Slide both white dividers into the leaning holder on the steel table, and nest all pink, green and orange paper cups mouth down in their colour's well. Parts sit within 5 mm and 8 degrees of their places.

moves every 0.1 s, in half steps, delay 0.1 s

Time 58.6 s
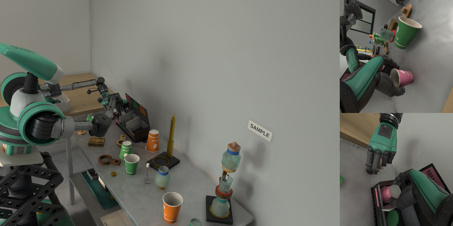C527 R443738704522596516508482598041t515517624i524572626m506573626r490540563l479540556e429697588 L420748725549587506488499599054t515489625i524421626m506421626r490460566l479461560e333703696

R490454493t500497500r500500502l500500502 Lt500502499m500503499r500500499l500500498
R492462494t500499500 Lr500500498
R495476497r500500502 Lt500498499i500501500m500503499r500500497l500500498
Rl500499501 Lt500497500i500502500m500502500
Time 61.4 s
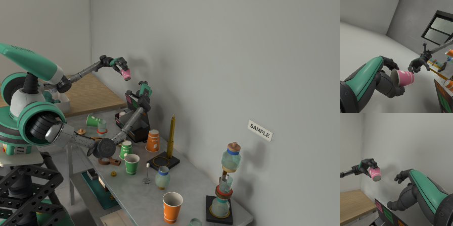C527 R471680673455538581543430557067t515506624i524588626m506588626r490540566l479539560e438713559 L445666709579540453486586549051t515489624i524424625m506423625r490460563l479461557e348694693

R533472479529496526500 L529502479464490488500
R524472492529496526500 L529510479464490488500
R512474511527498525500 L529514479464492488500e504556471
R490480540521500520500 L528516481466492487500e505550469
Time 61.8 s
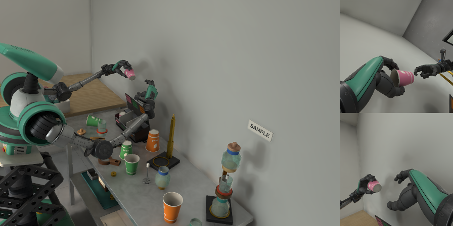C527 R477674669449515585554428545067t515506624i524588626m506588626r490540566l479539560e435716563 L451666705584522451490596527050t515489624i524424625m506423625r490460563l479461557e349704689

R471486564512500511500 L525518482470492489500
R465490563506500505500 L519516485477494492500
R472496546 L513512489483496493500
R485498524 L506506492491498495500
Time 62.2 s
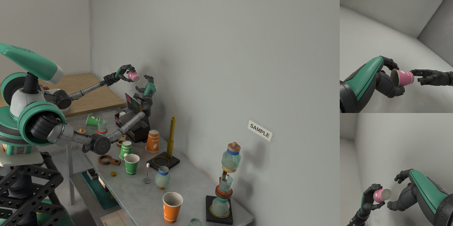C527 R472670680447500585561430537067t515506624i524588626m506588626r490540566l479539560e430715574 L457669702588505453497600505050t515489624i524424625m506423625r490460563l479461557e350713682

hold
hold
R498500499
hold
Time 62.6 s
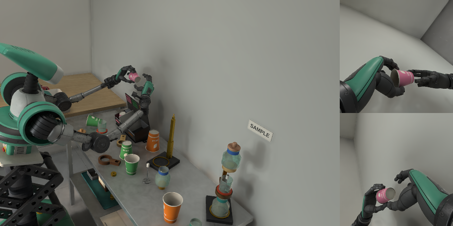C527 R470670683448500585561430537067t515506624i524588626m506588626r490540566l479539560e429715576 L458670701588501453499600501050t515489624i524424625m506423625r490460563l479461557e351715680

hold
R490500515500498500500t500506500i500495500m500494500
R480502530500496500500t500511500i500490500m500489500
R477502535t500512500i500489500m500488500e494490520
R481500528t500511500i500488500m500489500e495492513
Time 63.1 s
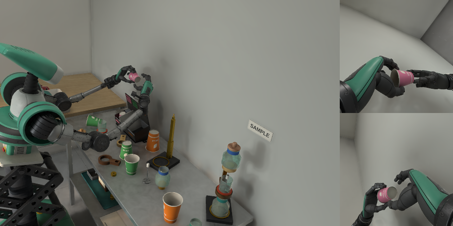C527 R468670686447500585560430538057t515511625i524583626m506582626r490540566l479539560e428714578 L458670701588501453499600501050t515489624i524424625m506423625r490460563l479461557e351715680

R490500515t500508500i500495500m500494500e496496507
R495498504t500503500i500495500m500496500
Rt500500499i500499500m500498499l500500499 Lt500497500i500501500m500503499r500499499
Rr500500498l500500498
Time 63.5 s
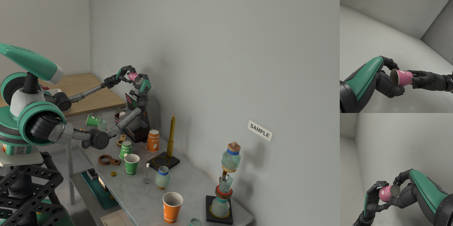C527 R466670690446500584560430538039t515519625i524572626m506573626r490540566l479539560e427713580 L458670701588501453499600501050t515489624i524424625m506424625r490460563l479461557e351715680

hold
Rt500504500i500498500m500497500r500500498l500500498
Rr500501498 Lt500498500m500502500
Rt500503500 Lt500499500m500501500
Rm500497499 Lt500501500i500499500m500499500
Li500498500m500498500
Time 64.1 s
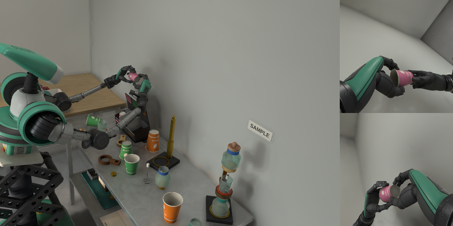C527 R466670690446500584560430538038t515519624i524571626m506572626r490541563l478539557e427713580 L458670701588501453499600501050t515490624i524425625m506424625r490459562l479461557e351715680

Lt500502500i500497500m500498500
Lt500503500i500497500m500497500
R503500495 L498498504t500506500i500493500m500493500r500500501
R511500474496500498500 L488498519t500510500i500487500m500487500r500500502l500500501
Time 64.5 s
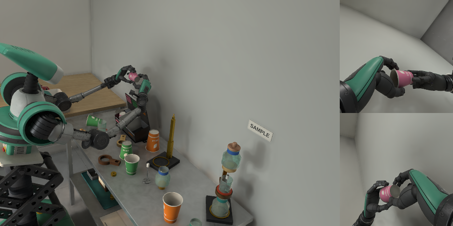C527 R466670690446500584560430538038t515519624i524571626m506572625r490541563l478539557e427713580 L458670701588501453499600501058t515493624i524420625m506420625r490459562l479461557e351715681

R519502454492502494500 L475498535t500507500i500488500m500488500l500500502
R510504455484504487500 L465492541t500503500r500500502
R491506470476504481500 L461488541
R476506490472504476500 L465486533r500501502l500500501e489498508
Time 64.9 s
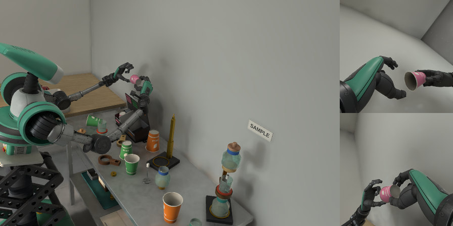C527 R468672683449511585557430543038t515519624i524571626m506572625r490541563l478539557e431715572 L452669708588501453499600501076t515499624i524409625m506408625r490459565l479461559e349714683

R468506501470506475500 L472490524e496502500
R464508508469506477500 L486494511e499504497
R460510511469504477500 Le498502499
R460512513470504475500
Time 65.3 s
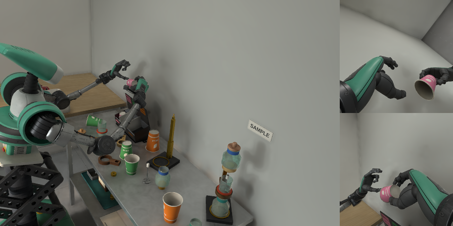C527 R461675683457541581545432558038t515519624i524571626m506572625r490541563l478539557e440709561 L448667712588501453499600501076t515499624i524408625m506408625r490460566l479461560e348714684

R459514515470506475500
R459518515470506475500e524450488
R459522515469506477500
R460528516469506477500
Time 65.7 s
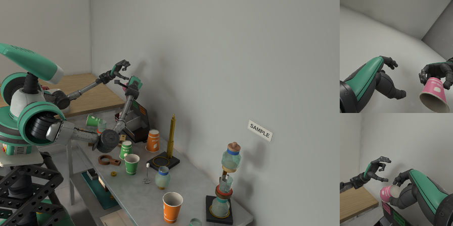C527 R453680686470564571536439571038t515519624i524571626m506572625r490541563l478539557e444699559 L448667712588501453499600501076t515499624i524408625m506408625r490460566l479461560e348714684

R460532516469506477500
R458536516470506475500
R458540516470506475500
R458544516470506475500
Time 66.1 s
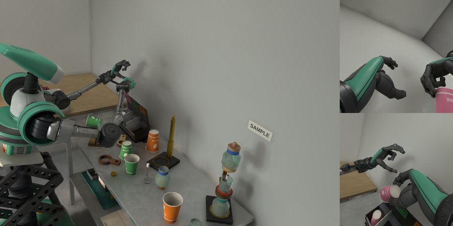C527 R446688688484580558531448580038t515519624i524571626m506572625r490541563l478539557e445695562 L448667712588501453499600501076t515499624i524408625m506408625r490460566l479461560e348714684

R458546516469504477500
R458550516469504477500
R459554517468506474500
R463556519470506475500
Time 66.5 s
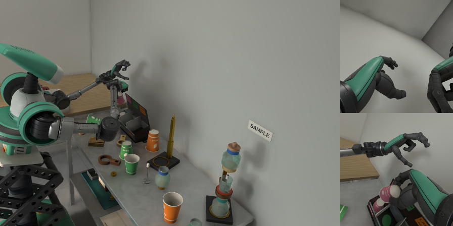C527 R437700691504593536526464590038t515519624i524571626m506572625r490541563l478539557e442690572 L448667712588501453499600501076t515499624i524408625m506408625r490460566l479461560e348714684

R467558524472506476500
R486560531473506479500
R507558538477504484500e467484555
R525544535487502491500
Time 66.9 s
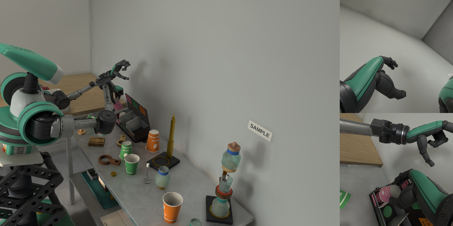C527 R435713697520597516525479594038t515519624i524571626m506572625r490541563l478539557e436687584 L447667712588501453499600501076t515499624i524408625m506408625r490460566l479461560e348714684

R529526526 L500500500
R519510515501500498500
hold
L498498499
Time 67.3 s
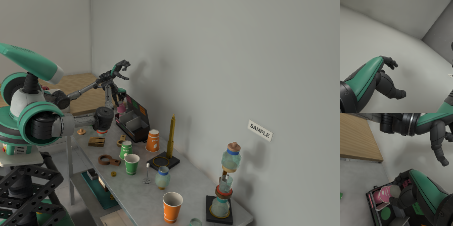C527 R439717701522597514525480595038t515519624i524571626m506571625r490541563l478539557e433686587 L448668712588501453499600501076t515499624i524408625m506408625r490460566l479461560e348714684

hold
R501502498
R504516502500500504500
R508532506498500508500
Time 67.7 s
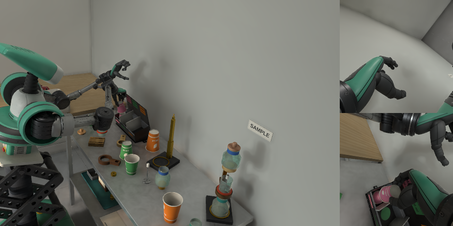C527 R439718701521597515525480595038t515519624i524571626m506571625r490541563l478539557e433687587 L447667712588501453499600501076t515499624i524408625m506408625r490460566l479461560e348713684

R512546508
R513554509
R512556508
R510552507
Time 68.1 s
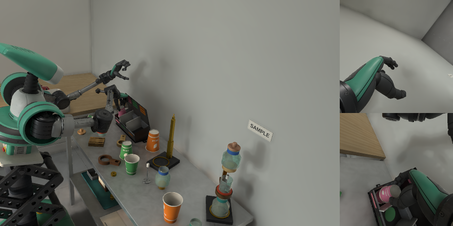C527 R441729703518597514525482595038t515519624i524571626m506571625r490541563l478539557e431692588 L447667712588501453499600501076t515499624i524408625m506408625r490460566l479461560e348714684

R509542505
R507530504
R504514502
hold
